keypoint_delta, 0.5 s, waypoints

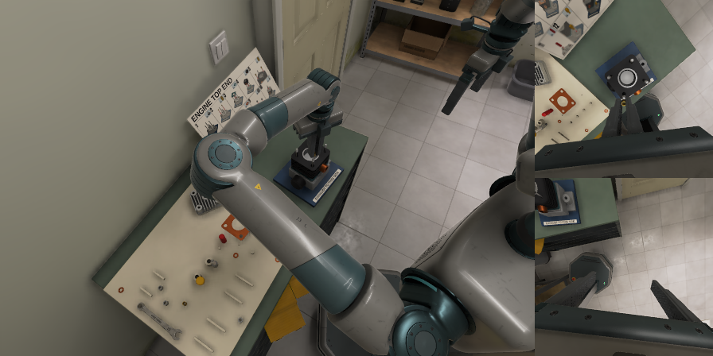R 526 661 648, 0 100 0, 79 0 62, 128. L 97 764 551, 0 100 -1, 92 0 39, 10. Base. Camera 988, -6 86 52, 100 6 0

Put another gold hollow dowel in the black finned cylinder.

R500500500 L500512501491501497509501505 B500500500
